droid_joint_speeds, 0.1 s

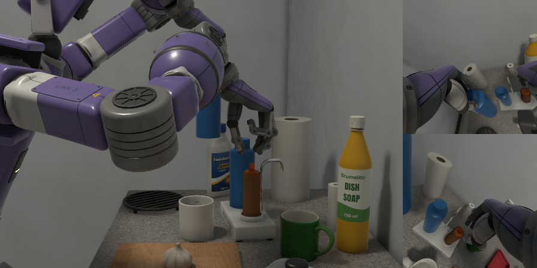R joints 108 43 -61 120 59 -93 57, 517 -97 185, 0 0 -100, 98 20 0, 19, tips 15 30 124, 24 64 126, 6 64 125, -10 40 66. L joints 156 25 -86 112 91 -110 109, 448 47 328, 0 0 -100, -89 -46 0, 24, tips 15 -26 124, 25 -66 126, 6 -65 125, -10 -43 55. Torso joints 356. Base. Camera 365 -1027 371, 6 98 -17, 100 -6 -1

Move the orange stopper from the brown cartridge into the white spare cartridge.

[0.03, -0.17, -0.06, -0.12, -0.08, -0.05, 0.07, 0.80, 0.000, 0.000, 0.000, 0.000, 0.000, 0.000, 0.000, 0.000, 0.000, 0.000, 0.000, 0.000, -0.07, 0.28, 0.03, 0.35, -0.02, 0.06, -0.01, 0.90, 0.000, 0.000, 0.000, 0.000, 0.000, 0.000, 0.000, 0.000, 0.000, 0.000, 0.000, 0.000, 0.002, 0.000, 0.000, 0.00]
